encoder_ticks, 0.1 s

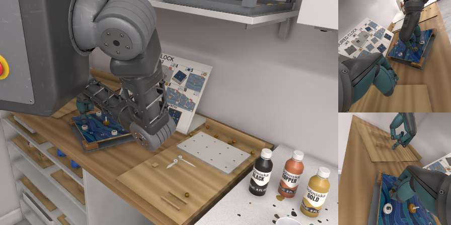R joints 22 10 -59 96 0 -71 42, 454 72 951, 0 0 -100, 94 35 0, 2, tips 15 35 124, 16 59 126, 7 44 63, -10 42 57. L joints 64 46 -85 76 111 -52 -67, 564 203 1002, 0 0 -100, -15 99 0, 0, tips 21 -44 80, 17 -47 124, 7 -44 74, -10 -40 66. Torso joints 621. Base. Camera -503 -438 1522, 88 15 -45, 20 -98 6
2301,2160,1373,3140,2047,1245,2530,2,15,35,124,16,59,126,7,44,63,-10,42,57,2779,2569,1080,2917,3307,1453,1290,0,21,-44,80,17,-47,124,7,-44,74,-10,-40,66,621,0,0,2048

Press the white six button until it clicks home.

2300,2160,1372,3136,2046,1251,2531,0,16,44,121,18,51,123,7,44,63,-10,42,56,2779,2569,1080,2917,3307,1453,1290,0,21,-44,80,17,-48,125,7,-44,74,-10,-40,67,621,0,0,2048
